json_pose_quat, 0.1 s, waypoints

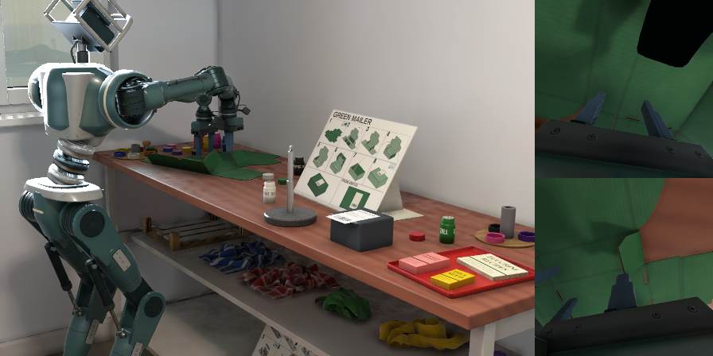R 594 -86 71, 4 0 -100, 9 -100 0, 0. L 583 40 44, 0 0 -100, -99 -16 0, 64. Base. Camera -1302 -2071 577, 71 67 -22, 69 -73 1
{"right": {"position": [0.594, -0.086, 0.071], "rotation": [0.000, -0.999, -0.043, -0.021], "gripper": 0.000}, "left": {"position": [0.583, 0.040, 0.044], "rotation": [0.002, 0.761, -0.648, 0.001], "gripper": 0.064}, "base": [0.000, 0.000, 0.000]}

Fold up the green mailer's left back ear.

{"right": {"position": [0.579, -0.083, 0.072], "rotation": [0.000, -0.999, -0.042, 0.000], "gripper": 0.040}, "left": {"position": [0.584, 0.047, 0.046], "rotation": [0.003, 0.788, -0.615, 0.000], "gripper": 0.038}, "base": [-0.001, 0.000, 0.000]}
